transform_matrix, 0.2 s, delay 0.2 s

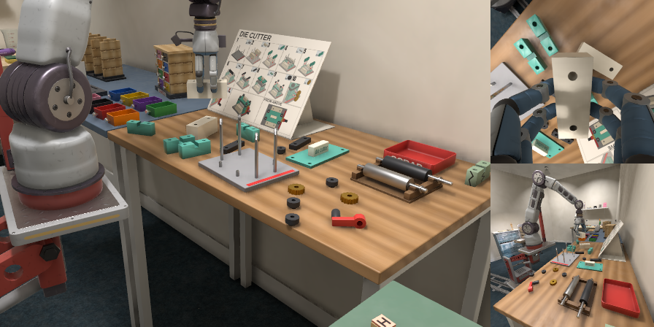R 730 219 985, 0 1 -100, 47 89 1, 33, tips 18 -23 146, 18 25 146, -18 25 146, -18 -24 146. Base. Camera 182 -938 1279, 46 80 -38, 87 -50 0
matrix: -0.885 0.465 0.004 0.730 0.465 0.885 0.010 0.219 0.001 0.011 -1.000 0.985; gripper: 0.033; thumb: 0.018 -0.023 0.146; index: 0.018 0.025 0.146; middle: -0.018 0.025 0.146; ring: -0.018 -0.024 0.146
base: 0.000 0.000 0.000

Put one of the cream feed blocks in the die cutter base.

matrix: -0.641 0.768 0.000 0.748 0.768 0.641 -0.001 0.126 -0.001 -0.001 -1.000 1.016; gripper: 0.018; thumb: 0.018 0.010 0.128; index: 0.018 -0.022 0.118; middle: -0.018 -0.023 0.118; ring: -0.018 0.022 0.119
